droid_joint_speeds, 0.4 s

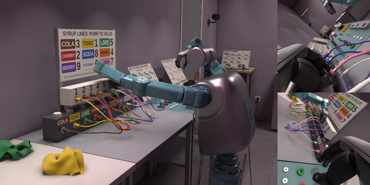R joints 138 80 -72 94 128 -96 -20, 425 -372 288, 8 17 -98, 58 79 19, 25, tips 15 27 124, 24 67 126, 7 67 125. L joints 116 24 -75 36 139 -87 -72, 664 142 198, 6 -42 -91, 1 91 -42, 10, tips 21 -34 124, 25 -60 126, 7 -59 125. Torso joints 151. Base. Camera -335 1840 520, 44 -88 -18, -89 -45 0

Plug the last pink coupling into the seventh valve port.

[0.00, 0.01, 0.00, 0.01, 0.00, 0.00, 0.00, 0.74, 0.000, 0.000, 0.000, 0.000, 0.000, 0.000, 0.000, 0.000, 0.000, -0.04, 0.21, 0.02, 0.46, -0.01, 0.20, 0.15, 0.84, 0.002, 0.027, 0.006, 0.002, -0.020, 0.003, 0.003, -0.020, 0.004, 0.000, 0.000, 0.000, 0.000]
